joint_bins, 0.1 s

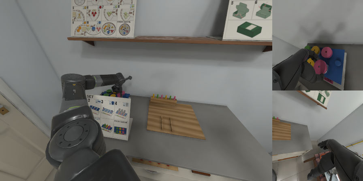R joints 126 50 -63 104 96 -115 55, 351 -233 588, 0 0 -100, 100 0 0, 96, tips 15 -12 123, 21 106 124, 4 106 125, -13 107 122, -28 104 102. L joints 87 86 -104 78 61 -69 88, 359 693 135, -1 -11 -99, -8 -99 11, 48, tips 15 -14 125, 23 -77 125, 6 -77 125, -10 -43 56, -22 -42 51. Torso joints 394. Base. Head 50 35. Camera 47 70 663, 52 63 -58, 77 -64 0

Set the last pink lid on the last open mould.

128 128 128 128 128 128 128 255 128 128 128 128 128 128 128 128 128 128 128 128 128 128 128 127 126 128 122 136 130 122 86 128 128 128 128 128 128 128 128 128 128 128 128 128 128 128 128 128 128 128 128 128
